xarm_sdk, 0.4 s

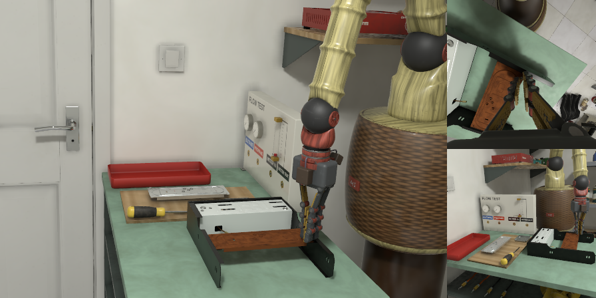R 435 226 82, 0 0 -100, -50 86 1, 7. Camera 976 1344 620, -27 -92 -27, -96 26 5
arm.set_servo_cartesian([434.6, 226.4, 82.4, 179.7, 0.0, -149.9])
arm.set_gripper_position(47)

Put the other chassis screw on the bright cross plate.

arm.set_servo_cartesian([434.4, 227.0, 99.1, 179.7, 0.0, -149.9])
arm.set_gripper_position(32)
